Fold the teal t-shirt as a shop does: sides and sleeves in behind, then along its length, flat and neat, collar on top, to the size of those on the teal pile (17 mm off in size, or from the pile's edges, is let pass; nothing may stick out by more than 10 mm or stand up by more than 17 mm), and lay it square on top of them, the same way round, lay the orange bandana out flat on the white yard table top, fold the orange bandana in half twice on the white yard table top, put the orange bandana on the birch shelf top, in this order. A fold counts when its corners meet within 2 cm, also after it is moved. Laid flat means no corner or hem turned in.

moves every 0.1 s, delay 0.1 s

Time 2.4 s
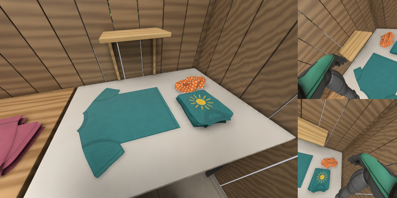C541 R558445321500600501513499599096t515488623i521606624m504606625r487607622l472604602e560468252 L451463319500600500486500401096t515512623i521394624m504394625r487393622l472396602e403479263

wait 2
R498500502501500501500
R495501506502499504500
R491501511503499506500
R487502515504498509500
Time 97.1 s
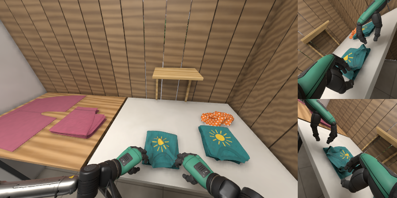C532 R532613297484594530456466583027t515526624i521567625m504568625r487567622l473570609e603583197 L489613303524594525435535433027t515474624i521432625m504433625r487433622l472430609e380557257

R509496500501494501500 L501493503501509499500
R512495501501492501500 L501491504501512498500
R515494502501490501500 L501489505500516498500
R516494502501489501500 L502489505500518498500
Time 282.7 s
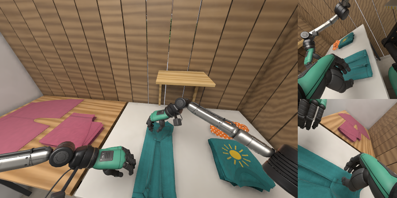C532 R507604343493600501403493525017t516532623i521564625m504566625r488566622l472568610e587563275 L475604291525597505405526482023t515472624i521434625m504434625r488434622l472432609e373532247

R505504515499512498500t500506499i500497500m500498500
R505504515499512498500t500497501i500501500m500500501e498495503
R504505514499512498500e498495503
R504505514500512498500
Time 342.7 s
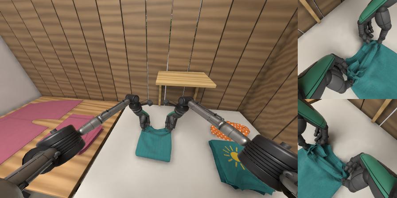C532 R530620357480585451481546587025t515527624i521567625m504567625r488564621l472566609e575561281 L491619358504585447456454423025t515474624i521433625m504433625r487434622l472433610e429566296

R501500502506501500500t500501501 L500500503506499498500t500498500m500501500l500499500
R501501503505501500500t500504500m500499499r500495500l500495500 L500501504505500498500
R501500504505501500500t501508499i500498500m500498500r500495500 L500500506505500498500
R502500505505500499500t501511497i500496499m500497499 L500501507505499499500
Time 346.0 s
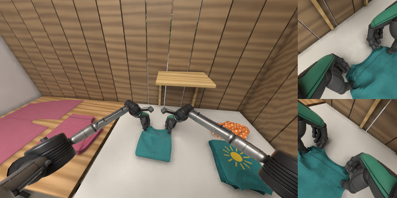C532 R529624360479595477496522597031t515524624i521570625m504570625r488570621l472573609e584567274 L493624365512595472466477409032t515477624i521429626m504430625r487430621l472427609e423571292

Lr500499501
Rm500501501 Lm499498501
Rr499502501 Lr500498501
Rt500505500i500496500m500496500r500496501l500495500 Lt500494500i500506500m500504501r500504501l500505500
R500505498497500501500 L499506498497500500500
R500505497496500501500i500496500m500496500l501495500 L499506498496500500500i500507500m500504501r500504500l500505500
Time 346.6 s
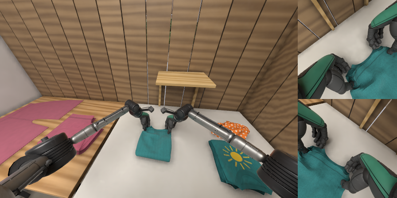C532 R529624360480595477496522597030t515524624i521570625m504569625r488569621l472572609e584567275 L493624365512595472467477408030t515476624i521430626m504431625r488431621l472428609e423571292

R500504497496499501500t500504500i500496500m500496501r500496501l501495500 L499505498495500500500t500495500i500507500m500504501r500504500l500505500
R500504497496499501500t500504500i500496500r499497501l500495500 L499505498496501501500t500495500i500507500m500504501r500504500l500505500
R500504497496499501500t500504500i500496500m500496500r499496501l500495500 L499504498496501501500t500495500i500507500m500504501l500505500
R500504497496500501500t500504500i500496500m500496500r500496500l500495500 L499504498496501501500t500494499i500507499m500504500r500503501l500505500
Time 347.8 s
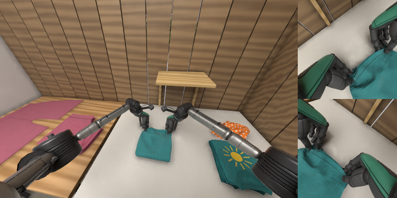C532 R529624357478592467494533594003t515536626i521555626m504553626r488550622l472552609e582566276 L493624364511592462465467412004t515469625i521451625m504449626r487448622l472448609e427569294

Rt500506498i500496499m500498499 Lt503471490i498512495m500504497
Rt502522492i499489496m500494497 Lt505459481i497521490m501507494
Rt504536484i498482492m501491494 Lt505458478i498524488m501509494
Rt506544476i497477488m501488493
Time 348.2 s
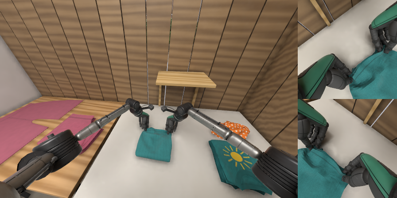C532 R529624357478592467494533594001t515536626i522552626m504551626r488547622l472549609e582566276 L493624364511592461465467412000t515465625i519450625m504451625r487453622l472451609e427569294

hold
Rm501487493
hold
hold
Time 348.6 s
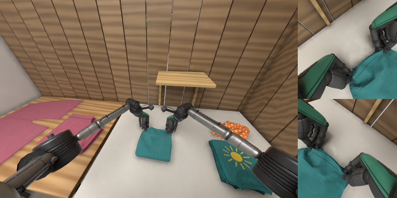C532 R529624357478592467494533594000t515539625i521553626m503551626r488547622l472549609e582567276 L493624364511592461465467412000t515463624i521449626m505453623r487453622l472451609e427569294

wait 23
L500501500
R500499500 L500499500
R500496500501499500500 L499496500501500500500
R500492499502499500500e507495499 L499492499502501500500t505461479
R500488498503499500500 L500489498503501500500
R500486498503499500500t505539478 L500486497503502500500
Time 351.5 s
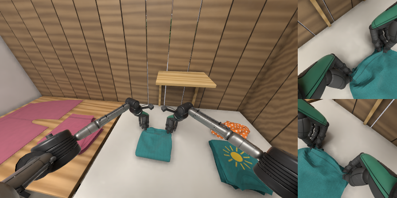C532 R529623357479592467493532595000t516541624i522554626m503550625r488547622l472549609e583566275 L493623363510592462465468412000t515462624i522449626m505453623r487453622l472451609e426569293

R499485497503498500500 L500485497503502499500
R500485497503498499500i497475488 L499485497503501499500
R500485497503498499500 L499486496503501499500
R500485497503499500500 L499486496502502500500
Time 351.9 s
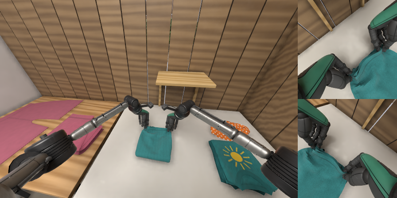C532 R528617356480594471492528596000t516542624i522554626m503550625r488547622l472549609e586564275 L492617363510594466463472411000t515462624i522449626m505453623r487453622l472451609e422569293

R500486496502499500500 L499486496502502500500
R500489496502499500500 L500488497502501500500
R500492497 L499491497502500499500
R500495499
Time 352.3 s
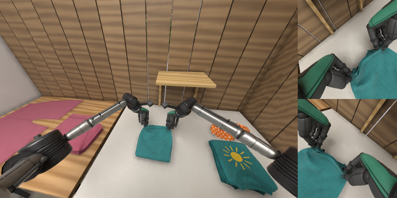C532 R529612355481595474490524597000t516542624i522554627m503550625r488547622l472549609e589563274 L492612361510595469461475411000t515462624i522449626m505453623r487453622l472451609e420568292

hold
hold
hold
hold
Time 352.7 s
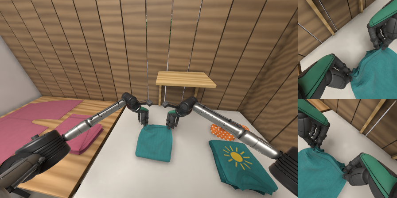C532 R529611354481595475490524597000t516542624i522554627m503550625r488547622l472549609e590563273 L492611361511595470461476411000t515462624i522449626m505453623r487453622l472451609e419568292

hold
R499503500500500499500 L500502501500501500500
R499506501499500499500 L500505501499501499500
R500510502498501498500 L499508502498501497500
R500512502497502497500 L498511503497501496500
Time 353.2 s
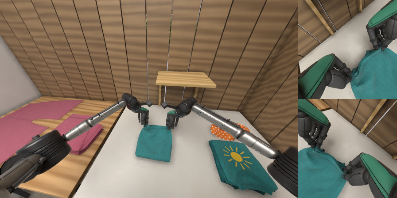C532 R528612355482595474490525596000t516542624i522554627m503550625r488547622l472549609e589563274 L492612361511595469460476412000t515462624i522449626m505453623r487453622l472451609e419568292

R500514503496502497500 L498512503497502496500
R499514503496502497500 L498512503497502496500e501501500
R500514503497502497500 L499512503497501496500
R500513503497502498500 L499512503497501496500
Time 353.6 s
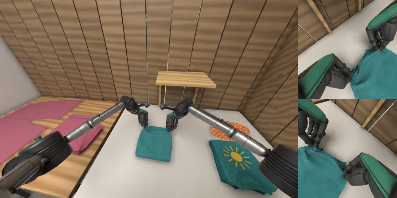C532 R528618356485594469494530595000t516542624i522554627m503550625r488547622l472549609e585564276 L491617362516592465456475414000t515462624i522449626m505453623r487453622l472451609e420569291

R500511503498501498500 L499510502498501496500
R500508502498501498500 L499507501499501497500
R500504501 L499504500
hold
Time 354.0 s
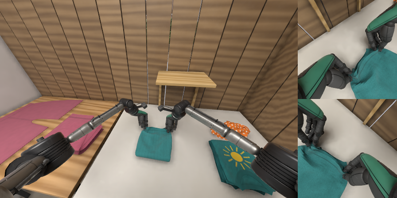C532 R529622357487593466497534594000t516542624i522554627m503550625r488547622l472549609e581564277 L491621363520591462454475415000t515462624i522449626m505453623r487453622l472451609e421570291

hold
hold
Rt504534482i497478490m502492495r500502500l500502500
R500500501t501514493i499494497m501504499r499511501l498509501
R500500501501500499500t499489499i499511499m501518500r499524502l499521501
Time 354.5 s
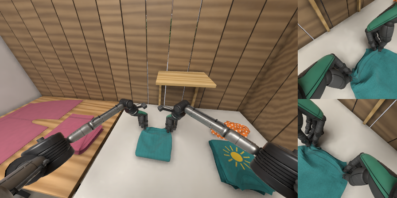C532 R529622357487593466497534594000t516542624i523554627m504550625r488548621l472550609e581564277 L491621363520591462454475415000t515462624i522449626m505453623r487453622l472451609e421570291

R500499502t499479500i499516500m500521500r500518500l500522500
R500499502501500499500t499475501i498519499m500519500r501509499l502514499
R500499502501500499500t500485501i499511499m500509500r501506499l501507499
R500499501501500498500t500495500i500503499m500502500l501503499
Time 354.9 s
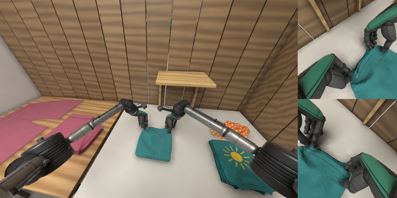C532 R529622358488594467498533595035t515522624i521572626m504572625r488568622l472572610e580564278 L491621363520591462454475415000t515462624i522449626m505453623r487453622l472451609e421570291

R500498501t500501500
R500497502501500499500
R500496502501500499500
R500495502
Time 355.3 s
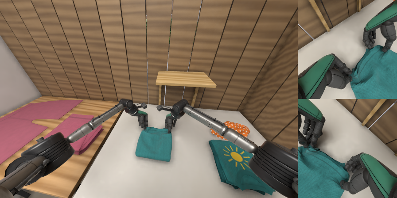C532 R529621358490594469498531595036t515521624i521573625m504573625r488573622l473574609e580563278 L491621363520591462454475415000t515462624i522449626m505453623r487453622l472451609e421570291

R500494501500500499500
R500495501500500499500
R500496501501500499500
hold
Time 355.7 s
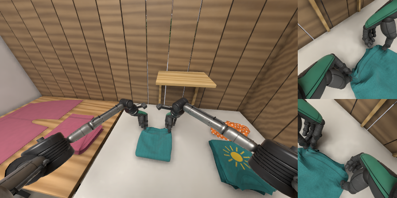C532 R529619359491595469499531595036t515521624i521573625m504573625r488573622l473575609e579563279 L491621363520591462454475415000t515462624i522449626m505453623r487453622l472451609e421570291

hold
hold
R500500499500499500500
R500501498500498499500
R499502497501496499500
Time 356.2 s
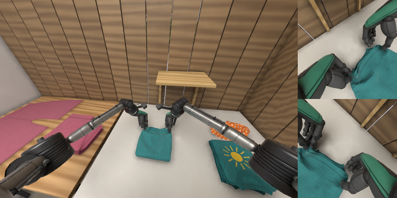C532 R529619359492595470498530595036t515521624i521573625m504573625r488573622l473575609e580562279 L491621363520591462454475415000t515462624i522449626m505453623r487453622l472451609e421570291

R499503497502495498500
R500505498502495498500
R500506498502495498500
R499507498502495499500e502499499
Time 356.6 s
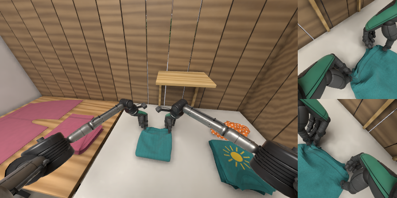C532 R529621358496596471493528596036t515521624i521573625m504573625r488573622l473575609e580563278 L491621363520591462454475415000t515462624i522449626m505453623r487453622l472451609e421570291

R499508498502494499500
R499507499502495499500
R500506499501497499500
R500504499
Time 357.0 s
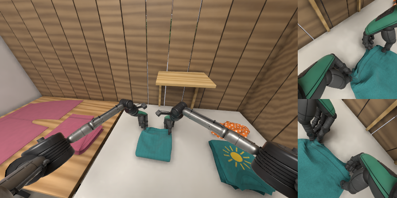C532 R529624358500597474486526596036t515521624i521572625m504573625r488573622l473575609e581563278 L491621363520591462454475415000t515462624i522449626m505453623r487453622l472451609e421570291

R500504499
hold
Ri500502501
hold
Rt500504500i500499501m500497500r500495500l500496500
R500504498498500500500t500505500i500497500m500495500r500494500l500494500
R500504497496499500500i500496500r500494500
R500504497495499500500t500504500i500496500m500495500r500494500l500495500
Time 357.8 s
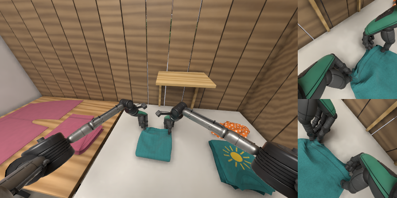C532 R529624358500597474486525596030t515524624i521569625m504570625r488569622l473571609e581564278 L491621363520591462454475415000t515462624i522449626m505453623r487453622l472451609e422570291

R501503497495500500500t500504500m500495500r500494500l500495500
R501503497495500500500t500504500i500498501m500496500r500494500
R501503497496500500500t500504500i500498501m500496500r500494500l500496500
R500503497496500500500t500504500i500498501m500496500r500494500l500496500
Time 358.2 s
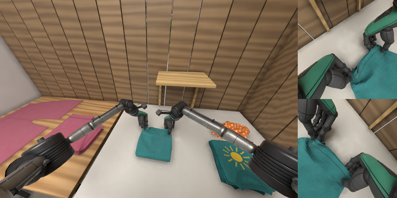C532 R529624357499595469485531594020t515528624i521563625m504564625r488562622l472565609e579563279 L491621363520591462454475415000t515462624i522449626m505453623r487453622l472451609e422570291

R500504497496500500500t500505500i500497500m500496500r500494500l500496500
R500503497495500500500t500505500i500497500m500496500r500494499l500496500
R501503497496500500500t500505500i500497501m500496501r500494499l500496500
Rt499506500i500498501m500496501r500494500l500496500
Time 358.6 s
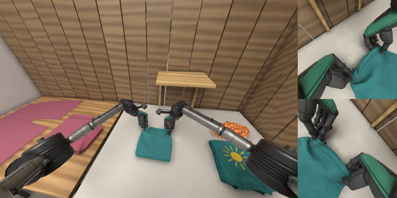C532 R529625357499593464485535592011t516532625i521557625m504559625r488554622l472560609e577563280 L491621363520591462454475415000t515462624i522449626m505453623r487453622l472451609e421570291

Rt499507499i500497500m500495500l500496500
R501503499499500500500t500508499i500495500m500494499r500496500l500496500
Rt500505499m500494499l500496500
R500502499t500503499i500495500m500494500l500495500
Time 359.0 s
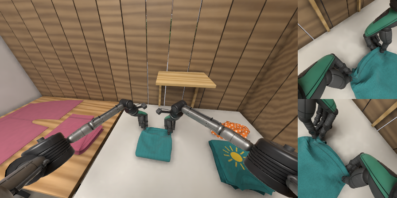C532 R529625356499593463484537592005t515534625i521554625m504555626r488548622l472555609e577563280 L491621363520591462454475415000t515462624i522449626m505453623r487453622l472451609e421570291

Ri500494499m500494500l500495500
Rt500509498i500497499m500498499
Rt502525492i499489496m501494496
Rt504539483i498484492m501491494
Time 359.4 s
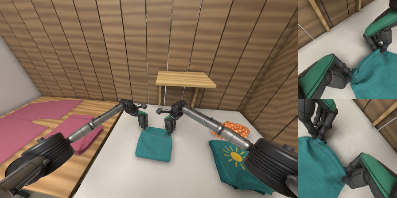C532 R529625356499593462484537592003t515532626i521550625m504551627r488547622l472550609e577563280 L491621363520591462454475415000t515462624i522449626m505453623r487453622l472451609e421570291

Rt505545476i498479489m501488493
Rt505544477
R500501499 L500499500
R500498499501500500500 L500497500
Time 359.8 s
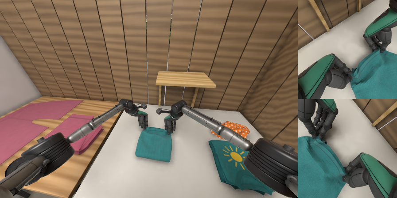C532 R529625356499593462484537592000t515536625i521551626m501551626r488547622l472549609e577563280 L491621363520591462454475415000t515462624i522449626m505453623r487453622l472451609e421570291

R501495499502500501500 L500495500500500501500
R501490498503501502500t506544477i498476488m504487494 L500492499501500501500
R500487497503501502500 L500490498502500501500
R500485497503500502500 L500489498502500502500
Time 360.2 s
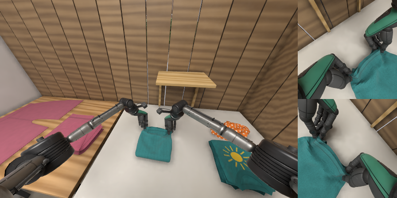C532 R529623356498593464484535592000t515537625i521552626m501551626r488546622l472549609e579563279 L491619363519591463454475415000t515462624i522449626m505453623r487453622l472451609e421570291

R500485497504500502500i497473487 L500489497
R500484497504501502500 L500490497501500502500
R499485497504501502500 L500490497502500501500
R499485497503500502500 L500489497502500501500
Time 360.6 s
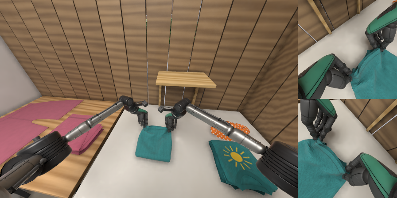C532 R529617355495595470484529594000t516541625i522554627m502547625r488546621l472549609e584562277 L491615362517592465455475414000t515462624i522449626m505453623r487453622l472451609e419569291

R499487497503500502500 L500490496501500501500
R499489497502500502500 L501492497501500501500
R500493498 L501495498
R500497499501500501500
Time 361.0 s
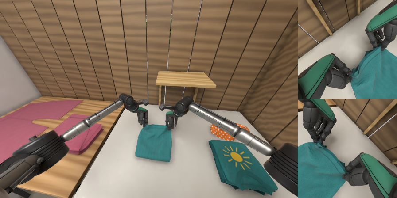C532 R528612354492596474484525596000t516541625i522554627m502547625r488546621l472549609e588562275 L491612361516593467456477413000t515462624i522449626m505453623r487453622l472451609e418568291

hold
R500500499500500500500
hold
hold
R500502501499500499500 L500499499
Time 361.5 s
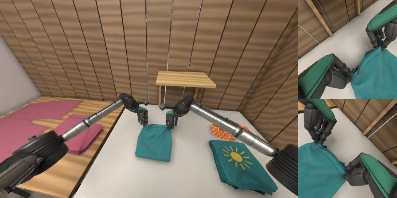C532 R528611354492596475483524596000t516541625i522554627m502547625r488546621l472549609e588562275 L491611361515593467456477413000t515462624i522449626m505453623r487453622l472451609e417568291

R499505501498499499500 L499499499499499499500
R498509502496498498500 L499498500499499497500
R498511502495497497500 L499498500498500495500
R499512502494498497500 L499497500498500495500
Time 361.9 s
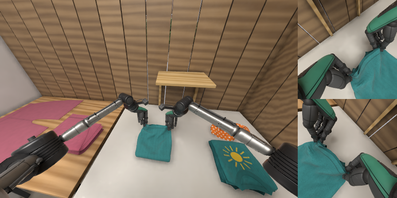C532 R528613354493596472483527595000t516541625i522554627m502547625r488546621l472549609e586562276 L491611361517593467456477413000t515462624i522449626m505453623r487453622l472451609e417568291

R498512502494498497500 L499498499498500496500
R498512502495498497500 L500497499498500496500
R499511502495497497500 L500498499498500495500
R499509502496498498500 L500498499498500496500
